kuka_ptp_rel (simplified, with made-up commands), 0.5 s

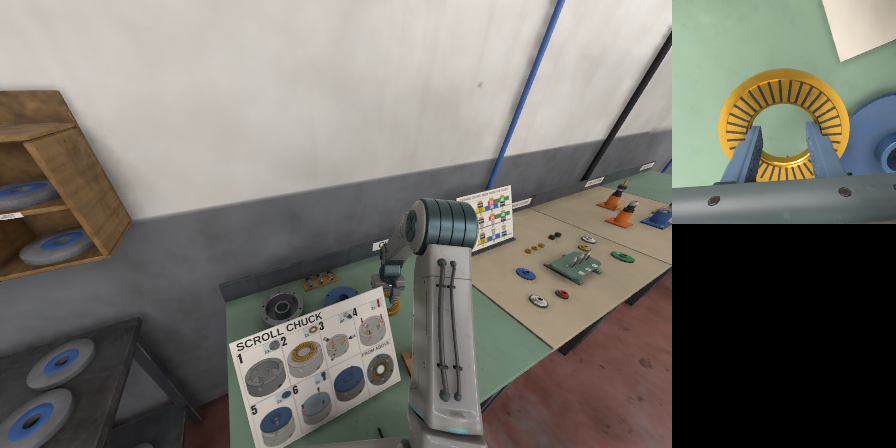R joints 13 39 5 104 -5 37 -7, 561 -81 80, 0 0 -100, -4 100 0, 40. Torso joints 600. Base. Camera 14 143 773, 84 -6 -53, -7 -100 0

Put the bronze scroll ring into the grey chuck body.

PTP_REL {A1 -12.82, A2 0.10, A3 0.86, A4 -4.35, A5 -0.34, A6 4.36, A7 9.38}
GRIP(55.0)
